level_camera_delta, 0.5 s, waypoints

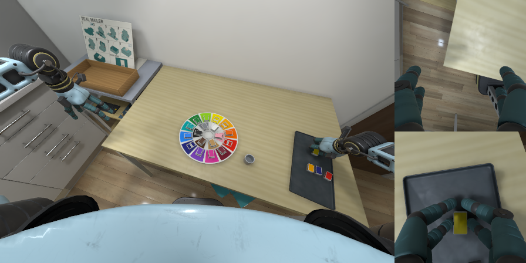R 581 578 262, 24 91 35, 83 0 -56, 5, tips 19 -12 129, 19 9 128, -19 18 131, -19 -18 131. L -423 416 340, 0 100 0, 100 0 -5, 112, tips 19 66 131, 19 -66 131, -19 -66 131, -19 66 131. Base. Camera 611, 0 85 52, 100 0 0

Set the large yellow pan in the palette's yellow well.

R434449527500498500512t500495502i500508503m500499500r500501500 L500500500 B500500500
